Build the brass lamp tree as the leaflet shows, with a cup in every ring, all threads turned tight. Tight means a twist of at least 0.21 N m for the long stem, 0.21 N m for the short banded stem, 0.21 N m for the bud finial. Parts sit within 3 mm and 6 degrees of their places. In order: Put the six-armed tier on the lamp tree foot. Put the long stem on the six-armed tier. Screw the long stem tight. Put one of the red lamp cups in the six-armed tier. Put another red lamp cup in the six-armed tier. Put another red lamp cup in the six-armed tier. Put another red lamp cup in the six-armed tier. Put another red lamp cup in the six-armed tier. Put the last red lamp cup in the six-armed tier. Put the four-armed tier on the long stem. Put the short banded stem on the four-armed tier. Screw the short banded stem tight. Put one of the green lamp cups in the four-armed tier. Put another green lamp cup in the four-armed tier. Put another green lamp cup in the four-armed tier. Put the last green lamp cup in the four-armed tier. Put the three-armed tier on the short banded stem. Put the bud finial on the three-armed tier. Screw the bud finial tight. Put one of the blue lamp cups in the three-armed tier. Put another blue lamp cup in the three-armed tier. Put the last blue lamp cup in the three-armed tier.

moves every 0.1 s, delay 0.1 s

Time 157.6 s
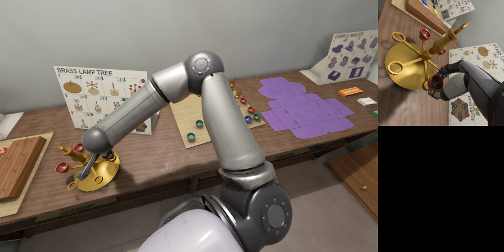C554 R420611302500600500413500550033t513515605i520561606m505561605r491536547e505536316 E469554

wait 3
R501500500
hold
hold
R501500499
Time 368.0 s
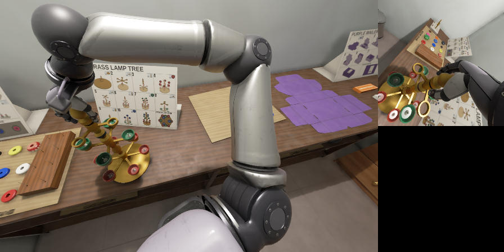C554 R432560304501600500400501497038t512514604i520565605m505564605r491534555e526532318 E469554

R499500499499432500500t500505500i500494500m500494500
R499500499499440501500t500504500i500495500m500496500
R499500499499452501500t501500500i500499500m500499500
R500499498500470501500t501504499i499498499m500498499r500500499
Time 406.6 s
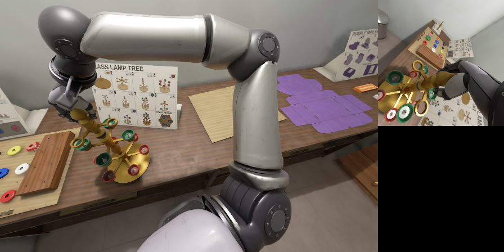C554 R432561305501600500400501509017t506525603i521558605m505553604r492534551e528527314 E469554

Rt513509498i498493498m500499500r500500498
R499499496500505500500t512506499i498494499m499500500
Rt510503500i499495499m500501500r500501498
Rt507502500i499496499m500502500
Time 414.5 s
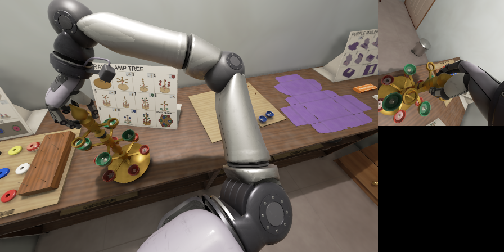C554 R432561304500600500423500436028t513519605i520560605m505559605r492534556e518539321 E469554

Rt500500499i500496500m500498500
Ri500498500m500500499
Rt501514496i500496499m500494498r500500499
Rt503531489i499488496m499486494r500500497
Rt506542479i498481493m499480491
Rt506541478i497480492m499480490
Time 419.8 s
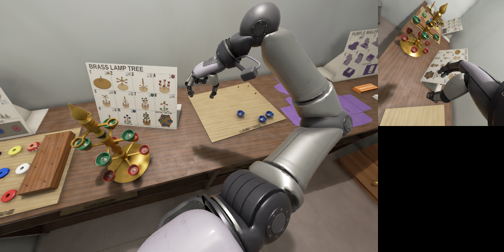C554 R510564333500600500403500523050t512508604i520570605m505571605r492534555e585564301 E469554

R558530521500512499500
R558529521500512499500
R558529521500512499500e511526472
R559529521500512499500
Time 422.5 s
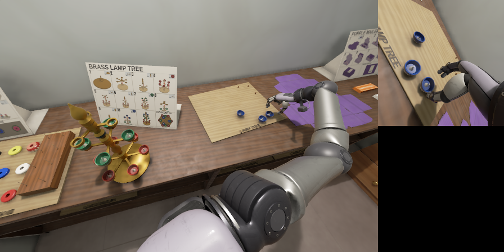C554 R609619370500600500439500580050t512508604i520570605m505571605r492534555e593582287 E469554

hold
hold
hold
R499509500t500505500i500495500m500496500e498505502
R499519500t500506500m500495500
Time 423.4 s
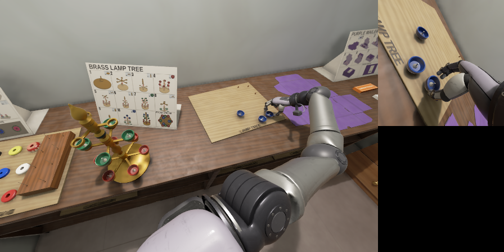C554 R609627370500600500439500580038t512514604i520564605m505565605r492534555e592585287 E469554

Rt501500500i499500500m500499500
Rt501506499i499499500m500498499r500500499
Rt501512499i499498500m500497499r500500497
Rt500513498i500496499m500496498
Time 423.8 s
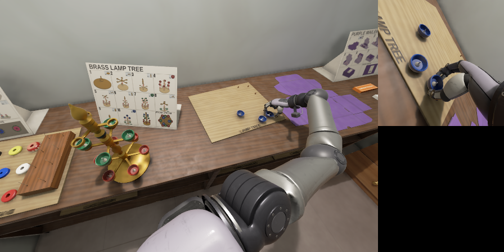C554 R609628370500600500439500580036t513514604i520562605m505562605r492534555e592585287 E469554

Rt500511498i500495499
R499498500t500511498i500493499m500493498r500500498
R499492500r500500498
R498484499r500500498
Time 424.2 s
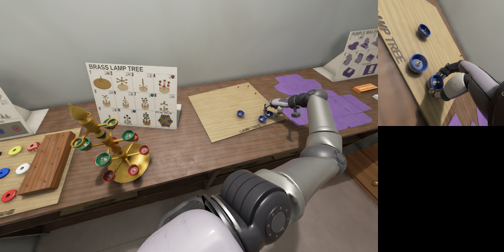C554 R609628370500600500439500580034t513516604i520562605m505563605r492534552e592585287 E469554

R494470498
R487458495r500500498
R473452490
R459453484
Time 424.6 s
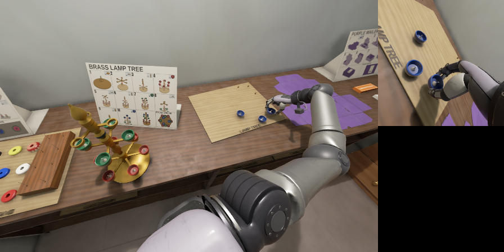C554 R607620369500600501439500580033t513516604i520561605m505562605r492534550e593584286 E469554

R448458480m500494499r500501498e504513479
R442463478
R439468477
R438472476499500501500
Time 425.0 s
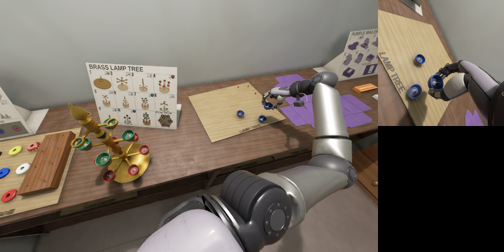C554 R592606364501600501440500580033t513516604i520561605m505562605r492535548e595587279 E469554

R436475476r500501499
R436476476
R435476476
R435476476
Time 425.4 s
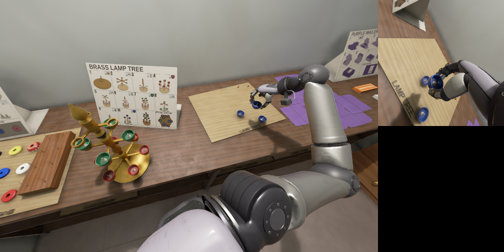C554 R571597356501600500440500580033t513516604i520561605m505562605r492536547e595589275 E469554

R435476476e499495511
R436476476e498492516
R436476476
R436476476
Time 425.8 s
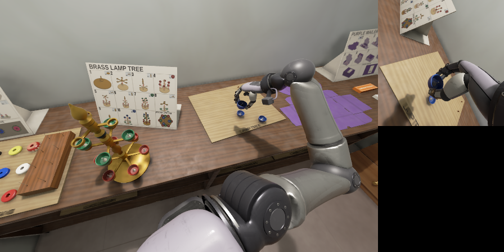C554 R550588347501600500440500580033t513516604i520561605m505562605r492536546e595587278 E469554

R436476476
R436476476
R436476476
R436476476
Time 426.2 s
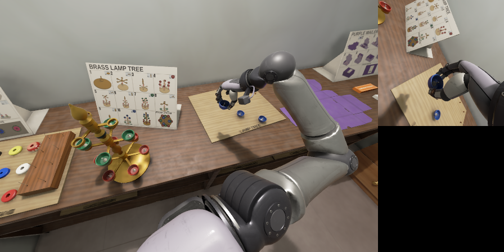C554 R528580339501600500440500580033t513516604i520561605m505562605r492536546e593579287 E469554

R436476476
R437476476
R437476476
R437476476
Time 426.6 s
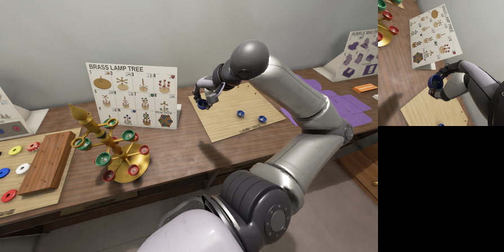C554 R507572331501600500440500580033t513516604i520561605m505562605r492536546e586565301 E469554

R436476476
R436476476
R436476475e443454520
R436476475
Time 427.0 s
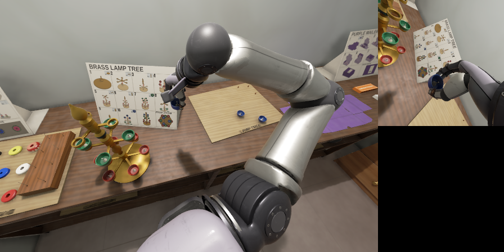C554 R486564323500600500440500580033t513516604i520561605m505562605r492536546e570547311 E469554

R436477475
R436479475
R435484475e436468498
R437490476e437475495
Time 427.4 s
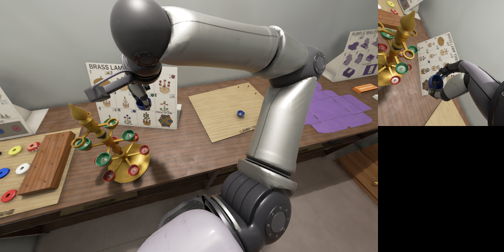C554 R464556315500600500440500580033t513516604i520561605m505562605r492536546e549532315 E469554

R448503480e449486496
R463514485e465494498
R480515491e481499500
Re492500501
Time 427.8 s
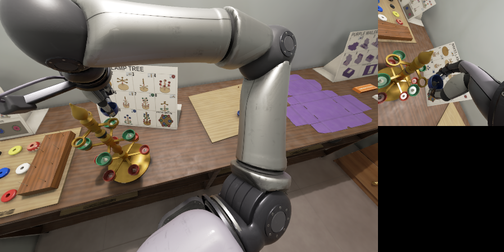C554 R446556308501600500440500580033t513516604i520561605m505562605r492536546e532526314 E469554

hold
R499500499
hold
hold
hold
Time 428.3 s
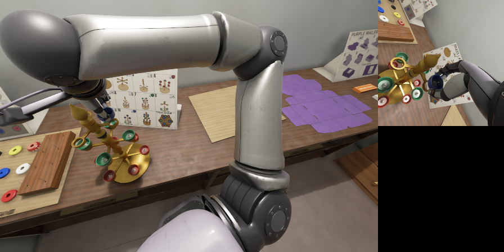C554 R444558307500600500440500580033t513516604i520561605m505562605r492536546e529526314 E469554

hold
R501500499
hold
hold
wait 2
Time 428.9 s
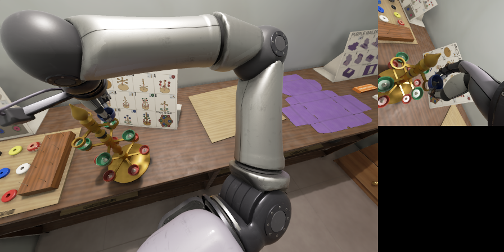C554 R444558307500600500440500580033t513516604i520561605m505562605r492536546e530526314 E469554

R499503498
R500508497
R500511498
R500510499
R499508499
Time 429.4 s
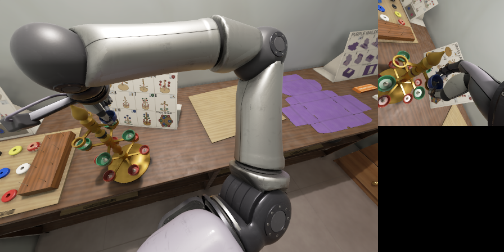C554 R444561307500600500439500580033t513516604i520561605m505562605r492536546e530527314 E469554

R499506499
hold
hold
hold
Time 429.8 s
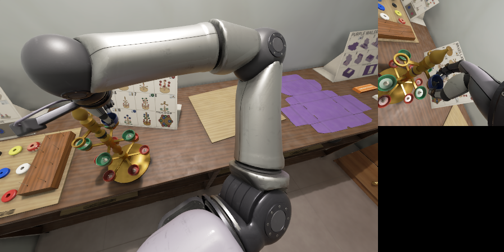C554 R444563307500600500440500580033t513516604i520561605m505562605r492536546e530527315 E469554

Rt499509499i499496499m500496499
R500498499t500503500i500498500m500498500
R500493499t500499500i500501500m500501500
R501485500t501498500i500502500m500502500
R506474501t500497500i500504500m500503500e505496496
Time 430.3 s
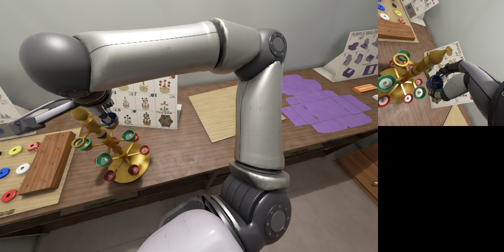C554 R444562307500600500440500580036t512514605i520563606m505564606r492536546e530527314 E469554

R515466504501498500500t500496500i500504500m500504500e513498497
R532474510500495500500t500494500i500507500m500506500r500499504e532507502
R549489517500493500500r500498506e550518506
R559506520500491500500r500498507e562529507
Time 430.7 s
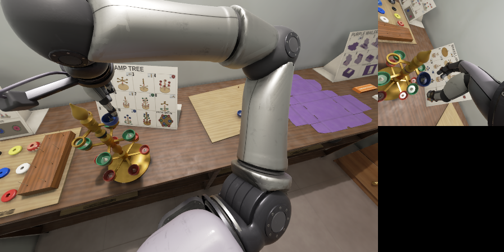C554 R451552309500600500437500578047t512509605i520569606m505569606r492535548e535526314 E469554

R563517522500491499500t500499500e566537504
R562523521500491499500r500500503e566543499
R560525520500491499500
R560527519500491499500
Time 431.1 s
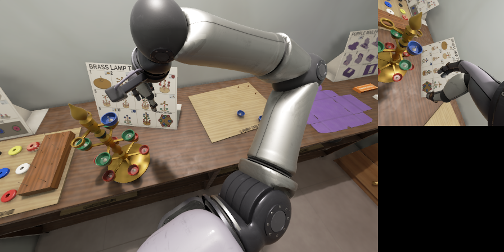C554 R472558317500600500429500571050t512508605i520571605m505570605r492534554e556538315 E469554

R559527519500491499500
R560527520500491499500
R559527521500491500500
R559528521500491500500
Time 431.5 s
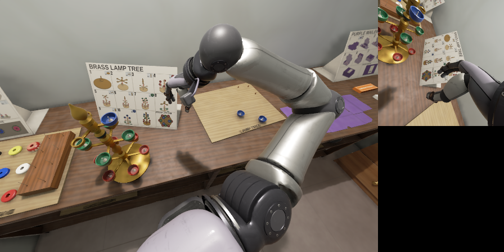C554 R493567324500600500422500562050t512508605i520571605m505570605r492534555e576554309 E469554

R559528520500491499500
R560528520500491499500
R560528520500491499500
R560527520500491499500
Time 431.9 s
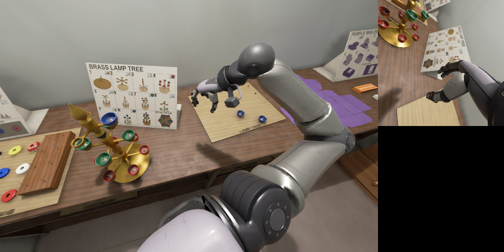C554 R513577331500600500416500554050t512508605i520571605m505570605r492534555e589571296 E469554

R560527521500491499500e514526463
R560527521500491499500
R560528521500490499500
R559528521501490499500
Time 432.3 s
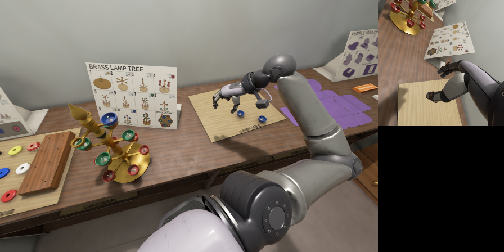C554 R534586339500600500410500544050t512508605i520571605m505570605r492534555e595581283 E469554

R559527521501491500500
R559527521501491500500
R560527521500491499500
R560528521500491499500
